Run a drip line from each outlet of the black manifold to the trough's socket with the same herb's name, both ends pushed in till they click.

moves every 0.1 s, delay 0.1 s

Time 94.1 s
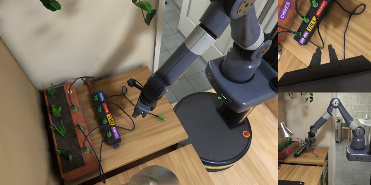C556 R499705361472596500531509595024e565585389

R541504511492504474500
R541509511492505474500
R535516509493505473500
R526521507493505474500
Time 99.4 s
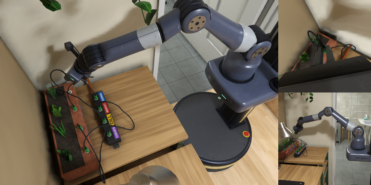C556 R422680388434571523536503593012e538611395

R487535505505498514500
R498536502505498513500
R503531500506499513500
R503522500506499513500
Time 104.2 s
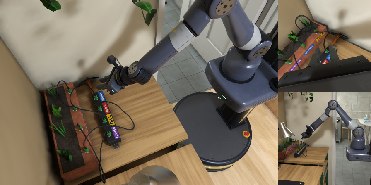C556 R459688387426564523531501595032e555592393

R553486507497500490533
R554487509497500491500
R553488510498500491500
R553488510498500490500
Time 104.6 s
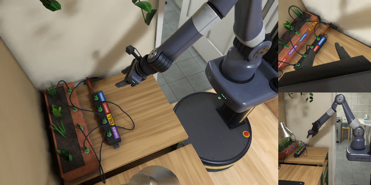C556 R482682390435574520531501595068e571579398

R547490509497500490500
R540493508497500491500
R528495507498500492500
R519496505498500493500
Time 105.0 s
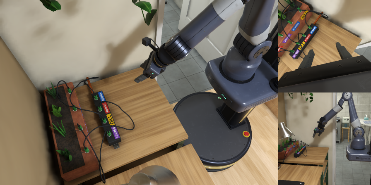C556 R500679393446582517531500595070e586571404

R509498502
hold
hold
hold
hold
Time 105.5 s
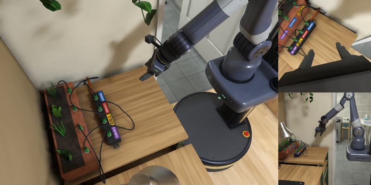C556 R504678394450585516531500595070e590570406

hold
R499500501
hold
hold
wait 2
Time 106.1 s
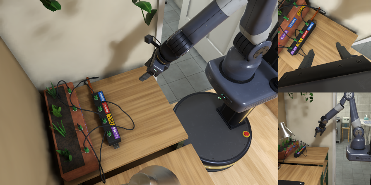C556 R503678394450585516531500595070e590570406

hold
hold
hold
hold
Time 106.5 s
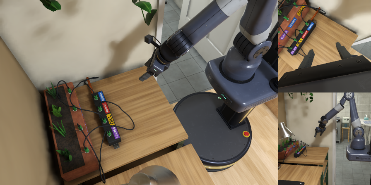C556 R503678394450585516531500595070e590570406

hold
hold
hold
hold
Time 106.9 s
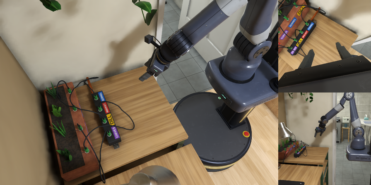C556 R503678394450585516531500595070e590570406

done
